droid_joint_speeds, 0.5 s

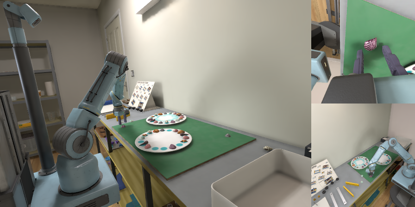R joints -24 41 42 104 -50 57 -51, 364 400 885, 0 0 -100, 88 48 0, 42. Torso joints 465. Camera 58 -699 1221, 46 86 -20, 87 -49 -9

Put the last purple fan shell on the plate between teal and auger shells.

[-0.05, 0.06, -0.07, 0.05, -0.03, -0.13, 0.17, 0.42, 0.000]
